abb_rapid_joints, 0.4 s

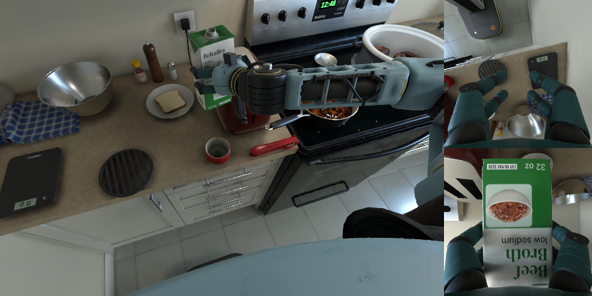R joints 84 58 -95 130 17 -60 -8, 555 -130 301, 88 20 -42, -22 97 0, 79, tips 19 -48 131, 19 47 131, -19 47 131, -19 -48 132. L joints 129 75 -117 106 -78 98 105, 430 373 327, -1 0 -100, 24 97 0, 34, tips 19 25 131, 19 -25 131, -19 -25 131, -19 25 131. Torso joints 875. Camera 120 -20 646, 51 -16 -85, -30 -96 0
T_ROB_R: MoveAbsJ [84.3,58.3,-95.1,129.8,16.9,-59.6,-8.2], vmax, fine, tool0;
T_ROB_R: g_MoveTo 79.1;
T_ROB_R: Set_thumb [19.0,-48.3,130.9];
T_ROB_R: Set_index [18.6,46.9,131.4];
T_ROB_R: Set_middle [-18.6,46.6,131.4];
T_ROB_R: Set_ring [-18.6,-48.5,131.7];
T_ROB_L: MoveAbsJ [129.5,74.8,-117.1,105.6,-77.7,98.5,105.4], vmax, fine, tool0;
T_ROB_L: g_MoveTo 33.8;
T_ROB_L: Set_thumb [18.7,25.0,130.8];
T_ROB_L: Set_index [18.6,-25.0,130.9];
T_ROB_L: Set_middle [-18.6,-24.9,131.1];
T_ROB_L: Set_ring [-18.6,24.5,131.0];
Set_torso [874.9];

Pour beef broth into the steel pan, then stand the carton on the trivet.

T_ROB_R: MoveAbsJ [80.8,39.5,-97.6,123.6,10.7,-62.8,-4.4], vmax, fine, tool0;
T_ROB_R: g_MoveTo 64.3;
T_ROB_R: Set_thumb [18.8,-9.7,124.5];
T_ROB_R: Set_index [18.6,-13.0,108.5];
T_ROB_R: Set_middle [-18.6,-13.3,108.5];
T_ROB_R: Set_ring [-18.6,10.7,112.8];
T_ROB_L: MoveAbsJ [129.8,74.8,-116.8,105.5,-77.4,99.0,105.4], vmax, fine, tool0;
T_ROB_L: g_MoveTo 34.0;
T_ROB_L: Set_thumb [18.7,25.2,130.8];
T_ROB_L: Set_index [18.6,-25.2,130.8];
T_ROB_L: Set_middle [-18.6,-25.0,131.0];
T_ROB_L: Set_ring [-18.6,24.7,131.0];
Set_torso [871.1];
